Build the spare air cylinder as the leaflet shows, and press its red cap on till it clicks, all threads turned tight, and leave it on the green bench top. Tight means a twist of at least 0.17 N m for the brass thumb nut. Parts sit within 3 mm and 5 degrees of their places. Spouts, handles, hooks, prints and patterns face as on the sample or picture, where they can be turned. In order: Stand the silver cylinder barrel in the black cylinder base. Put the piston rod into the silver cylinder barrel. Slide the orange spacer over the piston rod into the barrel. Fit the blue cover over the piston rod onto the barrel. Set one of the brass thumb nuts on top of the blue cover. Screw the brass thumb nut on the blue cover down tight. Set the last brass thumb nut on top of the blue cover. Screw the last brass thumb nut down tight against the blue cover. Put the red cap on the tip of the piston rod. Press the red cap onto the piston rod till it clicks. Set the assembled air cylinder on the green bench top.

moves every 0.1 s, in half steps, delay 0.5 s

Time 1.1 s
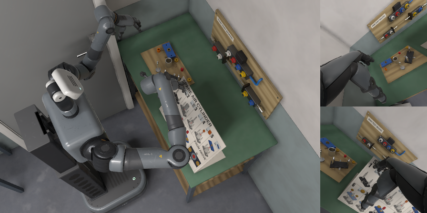C566 R497868439500600501588500548096t517487622i529606624m506607625r482607621e505824341 L446853516500600500412500452096t517513622i529394624m506393625r482393621e384879477

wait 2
Lr501511502
Lr504542495
Lr505563468
Lr504552450
Lr501524456
hold
Lr500501493
Lr500499495
R500494500 L500494500
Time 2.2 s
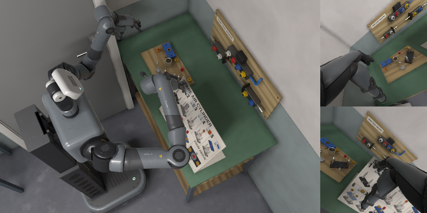C566 R497868439500600501588500548096t517487622i529606624m506607625r482607621e505824341 L446853516500600500412500452096t517513622i529394624m506393625r486437614e384879477

R500480500e500482500 L500480500e501482502
R500466500e500466500 L500466500e499466498
R499462498e500458500 L499462498e497460495
R499472498e500468500 L499470498e498468497
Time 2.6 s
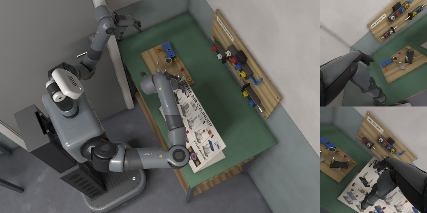C566 R497868439500600501588500548096t517487622i529606624m506607625r482607621e505824341 L446853516500600500412500452096t517513622i529394624m506393625r487461570e384879477

R500484500 L500484500e499484498
hold
hold
R500500500 L500500500
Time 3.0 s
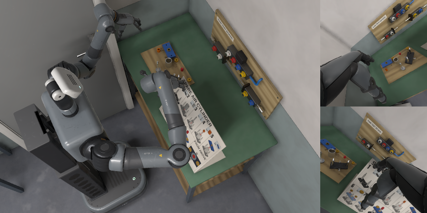C566 R497864439500600501588500548096t517487622i529606624m506607625r482607621e505821341 L446849516500600500412500452096t517513622i529394624m506393625r487459567e385875477

hold
hold
B500500495
B500500487
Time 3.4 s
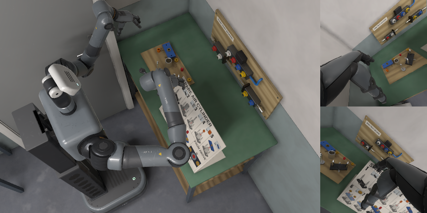C566 R497860439500600501588500548096t517487622i529606624m506607625r482607621e505816341 L446845516500600500412500452096t517513622i529394624m506393625r487459567e384871477

B500500475
B499500464
R502500496 L504498495 B499500454
B499500447
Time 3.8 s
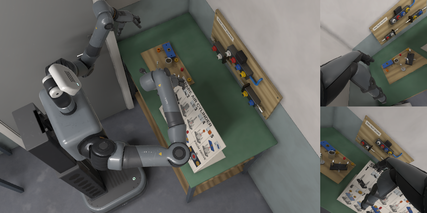C566 R497860439500600501588500548096t517487622i529606624m506607625r482607621e505816341 L446845516500600500412500452096t517513622i529394624m506393625r487459567e385871477

B499500440
R500500497 B499500434
L500500500 B499500427
B499500423
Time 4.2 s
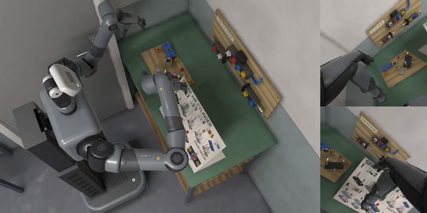C566 R500860432500600500590500543096t517487622i529606624m506607625r482607621e502816334 L454845513500600500410500457096t517513622i529394624m506393625r487459567e391871477

L500498497 B499500420
B499500419
B499500419
L500500500 B499500421
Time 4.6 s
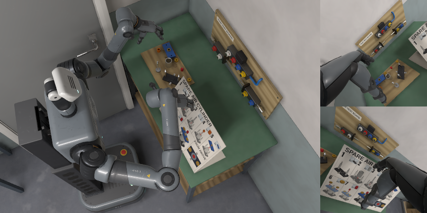C566 R508861411500600500597500526096t517487622i529606624m506607625r482607621e492816314 L477845498500600500403500474096t517513622i529394624m506393625r487459567e408871474

B499500423
B499500427
B499500432
L498500501 B499500440
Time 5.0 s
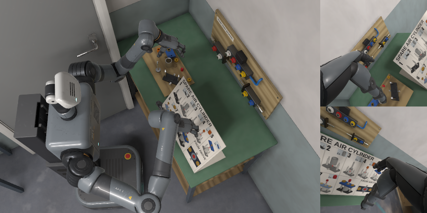C566 R512861381500600501600500503096t517487622i529606624m506607625r482607621e474816290 L502845473500600500400500497096t517513622i529394624m506393625r487459567e430871466

B499500447
R500498503 L498500504 B499500456
B499500465
B499500476
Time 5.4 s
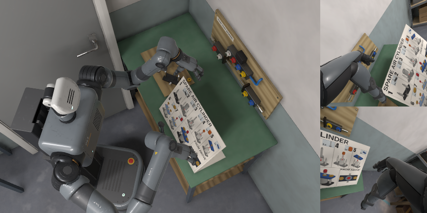C566 R509861352500600501598500480096t517487622i529606624m506607625r482607621e451816272 L521845444500600500402500520096t517513622i529394624m506393625r487459567e449871454

L500500503 B500500486
R501500504 L499500506
L501500504
hold
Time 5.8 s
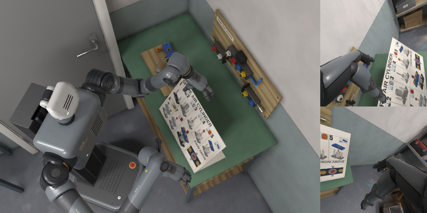C566 R503860332500600501593500464096t517487622i529606624m506607625r482607621e433816263 L529845421500600500407500536096t517513622i529394623m506393625r487459567e460871443

hold
hold
hold
hold
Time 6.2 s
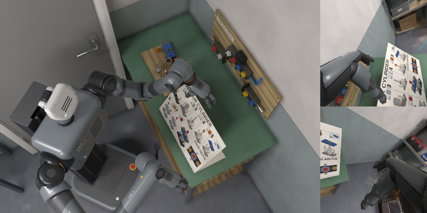C566 R500860326500600501591500459096t517487622i529606624m506607625r482607621e427816261 L531845414500600500409500541096t517513622i529394623m506393625r487459567e463871439

L490502524500504500500t500499500i500501500m500501500e484496539
L476504552500508500500t500494502i499506501m500507500e464492573
L462504581500514500500t500488502i499511501m500512500e441486596
L452506601497518500500t500486502i499514501m500512500e422478608
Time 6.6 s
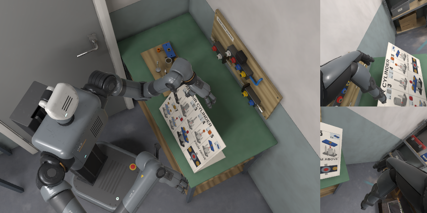C566 R500860327500600500591500459096t517487622i529606624m506607625r482607621e427816261 L531845414500600500409500541096t517513622i529394623m506393625r487459567e463871439

L447506612497518500500t500489500i499512500m500512500e405470608
L447506614500518500500t500491499i499511500m500512500e398462595
L447506614500520500500t500492499i500504500m500506500e395452583
L447506614500520500500t500495500i500504500m500505500e395444573
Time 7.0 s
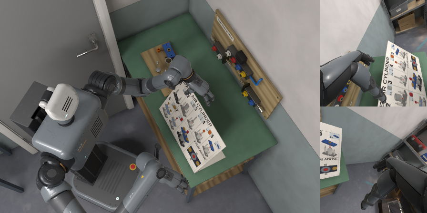C566 R501861326500600501591500459096t517487622i529606624m506607625r482607621e427816261 L529845419500600501410500543096t517512622i529397624m506395625r487459567e459870447

L447506614500520500500t500497500m500502500e406446555
L448508616500520500500t500488500i499507500m500507499r500500498e425454536
L450518615500520500500t500498500i500501500m500501500r500501500e434456528
L453528613500520500500t500489499i500505499m500506499r500500498e444460521
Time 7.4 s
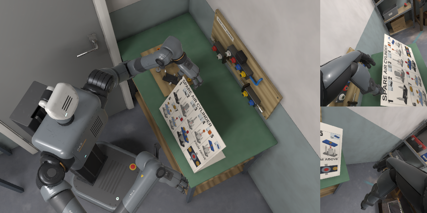C566 R500860327500600500591500459096t517487622i529606624m506607625r482607621e427816261 L519847443500600500417500555067t517496624i527413625m506411625r487459567e440864469

L459544608501522502500t500504500i500498500m500498501r500500501e454460518
L466562603501524502500e474472511
L475582592503524500500e492492503
L483598579503524500500t500503500m500499500
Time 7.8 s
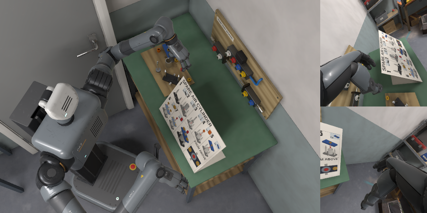C566 R500860327500600501591500459096t517487622i529606624m506607625r482607621e427816261 L507849468501600500426500568055t517489624i527417625m506417624r487459566e420853481

L491610566503522500500
L495614555502522499500
L497616551503522500500
L498612546503520500500
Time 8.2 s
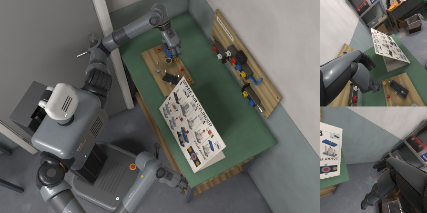C566 R500860327500600501591500459096t517487622i529606624m506607625r482607621e427816261 L498858491500600499439501579052t517486624i527418625m506418625r487460566e410845485

L499602533503514500500
L498588518502508499500
L500572507
L498554501503500500500
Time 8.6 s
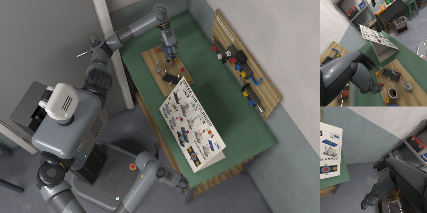C566 R500860327500600501591500459096t517487622i529606624m506607625r482607621e427816261 L496882506500600499454501589055t517489624i527417625m506417625r487460567e414847485

L499530498
hold
hold
hold
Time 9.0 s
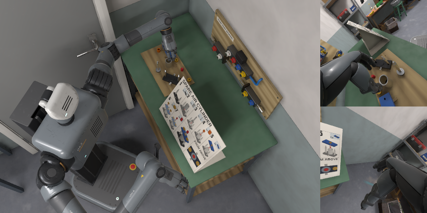C566 R500860327500600500591500459096t517487622i529606624m506607625r482607621e427816261 L496904513500600499464501593055t517489624i527417625m506417625r487460567e422849484

hold
hold
hold
L500524500
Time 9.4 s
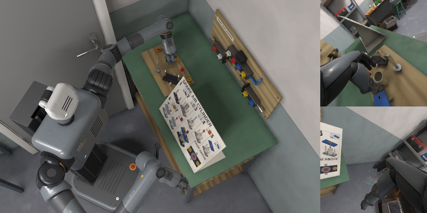C566 R500860327500600500591500459096t517487622i529606624m506607625r482607621e427816261 L496911513500600500464500593055t517489624i527417625m506417625r487460567e424851483

L502548499
L502552499
L500540500t500497500i500503500m500503500
L497522500t500491500i499508500m500509500
L499506498t500488500i499512500m500512500
Lt500489500i499512500m500513500
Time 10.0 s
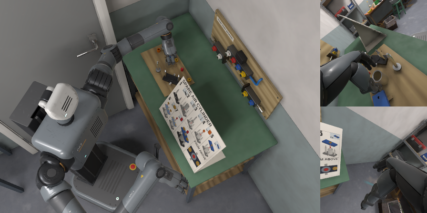C566 R500860327500600500591500459096t517487622i529606624m506607625r482607621e427816261 L496915513500600500464500593055t517489624i527417625m506417625r487460567e424852482

Lt500490500i499506500m500506500
Lt500501500i500501500m500501500
Lt501487497i500507498m500506497r500500499
Lt502474491i499514496m500513494r500500497
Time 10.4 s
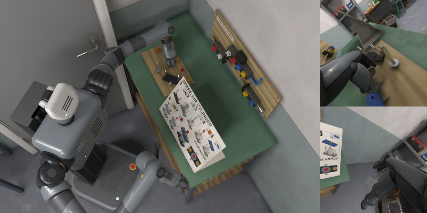C566 R500860327500600500591500459096t517487622i529606624m506607625r482607621e427816261 L496922513500600500464500593045t517484624i526422625m506423625r487460567e428854481

Lt504464486i499518494m500518492
Lt504465487m500517493r500500497
Lt504464487i498520494m500519493r500500497
Lr500500497
Lr500500497
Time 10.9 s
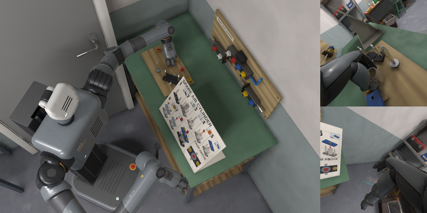C566 R500860327500600500591500459096t517487622i529606624m506607625r482607621e427816261 L496922513500600500464500593033t517479624i526429625m506429625r487460566e428854481

L500496500
L500482500t505465487i499518494m500518493r500499497
L500462500
L501440494500506500500t505466488i499518495m500517494r500499498
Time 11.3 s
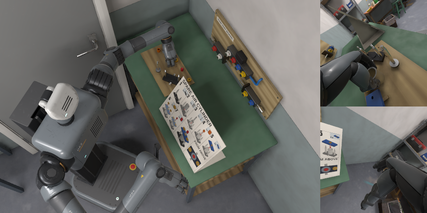C566 R500860327500600500591500459096t517487622i529606624m506607625r482607621e427816261 L496922513500600500464500593030t516477623i526430624m506430624r487460563e428854481

L503426483500516500500
L508440463500538500500t505467488r500499499
L511464443500560500500e513470518
L514478433498570501500t505468489i499517495r500499499e520450528
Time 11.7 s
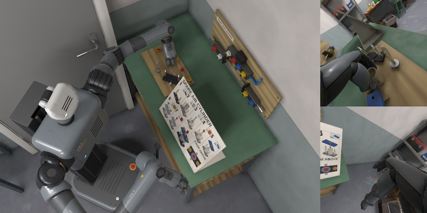C566 R500860327500600500591500459096t517487622i529606624m506607625r482607621e427816261 L496921513500600500464500593030t516477623i526431624m506430624r487459559e427853481

L514482433498572501500e527438530
L513484432500572500500e532442524
L509490434500570500500t505469489m500516494e536448516
L507518451498552501500e535476504
